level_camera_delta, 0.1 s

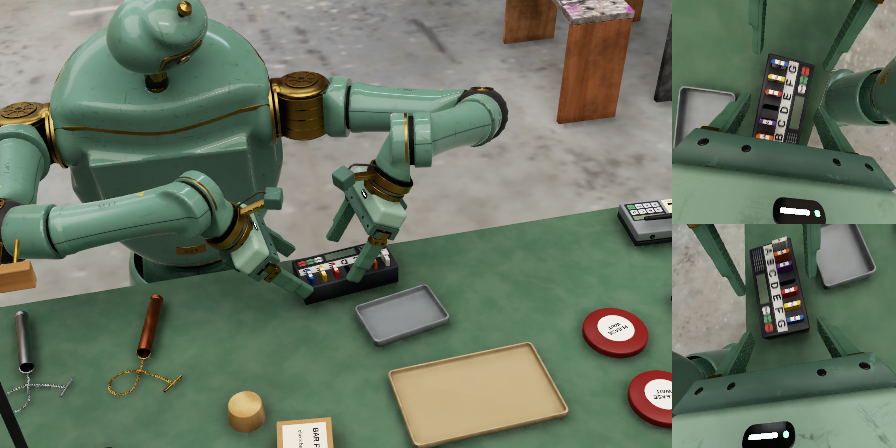R -101 893 990, 61 77 19, 30 0 -95, 88. L -24 887 1014, -48 86 -16, -31 0 95, 88. Camera 1801, -3 63 77, 100 4 0

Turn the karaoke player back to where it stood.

R484468496496500512522 L501523500500500500500
